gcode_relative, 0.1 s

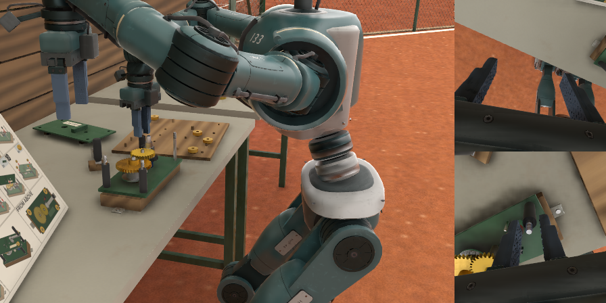R 413 -165 110, 0 -1 -100, -45 -90 1, 24. L 417 322 317, 0 0 -100, 0 -100 0, 80. Base. Camera 118 1154 559, 5 -93 -35, -100 -6 2

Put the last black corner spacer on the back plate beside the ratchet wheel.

T1 G91 G1 X3.1 Y-12.0 Z6.1 A-0.1 B-0.1 C3.3 S31.0
